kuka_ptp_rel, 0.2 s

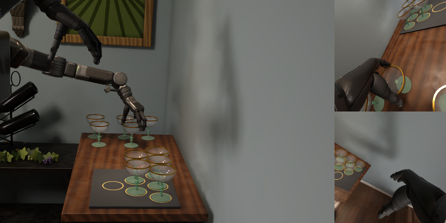R joints 119 68 -71 117 -88 101 -131, 373 -290 501, 0 0 -100, 100 0 0, 96, tips 15 -12 123, 21 106 124, 4 106 125, -13 107 122, -28 104 102. L joints 51 63 -56 59 108 -56 -57, 512 493 99, 0 0 -100, -80 60 1, 96, tips 15 12 123, 24 -106 124, 6 -106 125, -10 -40 66, -21 -39 59. Torso joints 330. Camera 559 -1388 641, 6 97 -24, 100 -4 6

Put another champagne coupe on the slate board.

L: PTP_REL {A1 -0.03, A2 -0.02, A3 0.05, A4 -0.02, A5 -0.03, A6 -0.01, A7 0.00}
L: SET_thumb({thumb_x 0.0, thumb_y -2.4, thumb_z 1.2})
L: SET_index({index_x 0.0, index_y 4.6, index_z 0.3})
L: SET_middle({middle_x 0.0, middle_y 2.6, middle_z 0.0})
